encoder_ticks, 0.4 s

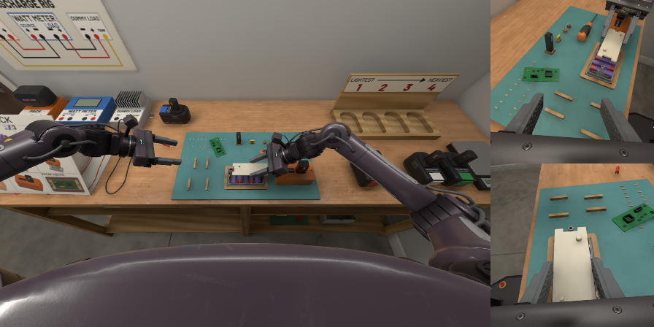R joints 35 43 -48 98 -62 6 -148, 452 -32 972, 0 79 -62, 100 0 0, 49. L joints 75 83 -94 109 -33 28 -128, 472 232 1042, 27 -74 -61, -94 -34 0, 73. Torso joints 832. Base. Head 0 58. Camera 124 0 1529, 53 0 -85, 0 -100 0
2446,2534,1502,3159,1342,2113,362,49,2896,2997,981,3293,1671,2364,595,73,832,0,0,2048,2046,2708

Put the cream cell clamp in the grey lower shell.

2441,2533,1497,3150,1349,2113,352,44,2896,2997,981,3294,1671,2364,595,73,832,0,0,2048,2044,2707
